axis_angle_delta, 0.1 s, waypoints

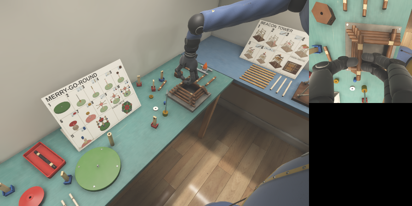R 802 -162 98, 0 0 -100, -97 -24 0, 7, tips 0 -18 159, 15 12 160, -15 12 160. Base. Camera 206 468 783, 57 -39 -72, -55 -84 1

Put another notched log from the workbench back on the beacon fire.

position: 0.0 0.0 -0.2; gripper: 0.0; thumb: 0.0 0.5 -0.3; index: 0.0 -0.5 -0.2; middle: 0.0 -0.4 -0.2
base: 0.0 -0.1 0.0
